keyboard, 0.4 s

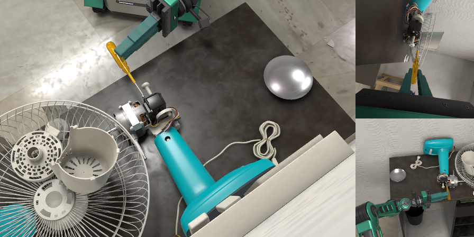R -134 818 466, -70 6 -71, 3 -99 -11, 17. Camera 901, 0 94 35, 100 0 0

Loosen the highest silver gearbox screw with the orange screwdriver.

> a3 r1 w6 i4 e1 l5 x17
